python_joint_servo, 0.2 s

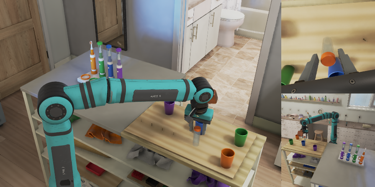R joints 45 -3 102 6 77 -52, 485 -396 973, 12 1 -99, -11 99 0, 46. Base. Camera -548 -732 1856, 72 43 -55, 51 -86 -1
arm.servo_j([0.789, -0.058, 1.782, 0.100, 1.339, -0.913])
arm.gripper.move(0.046)
base.move(0.000, 0.000, 0.000)

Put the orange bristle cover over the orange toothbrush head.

arm.servo_j([0.789, -0.058, 1.794, 0.100, 1.326, -0.915])
